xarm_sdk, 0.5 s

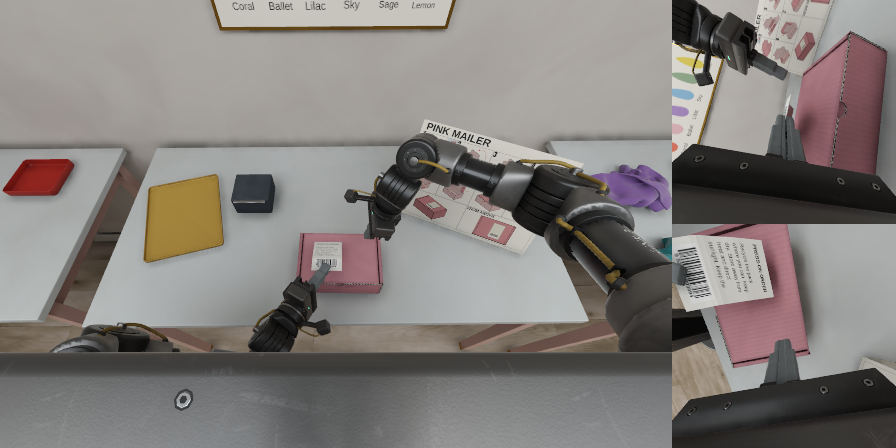R 497 -88 146, 0 20 -98, 100 0 0, 0. L 397 27 146, 84 -52 -15, -17 0 -99, 0. Base. Head 0 59. Camera 118 0 829, 52 0 -86, 0 -100 0
right.set_servo_cartesian([496.7, -87.9, 146.0, 179.8, -11.7, 89.9])
right.set_gripper_position(0)
left.set_servo_cartesian([397.0, 27.0, 145.9, -98.6, -4.9, -120.8])
left.set_gripper_position(1)
base.move(0.0, 0.0, 0.0)
head.move(0.0, 59.0)

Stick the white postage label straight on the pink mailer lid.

right.set_servo_cartesian([497.1, -87.8, 145.9, 179.8, -11.7, 89.9])
right.set_gripper_position(2)
left.set_servo_cartesian([410.0, -25.2, 138.9, -98.6, -4.9, -120.8])
left.set_gripper_position(3)
base.move(0.1, 0.0, 0.0)
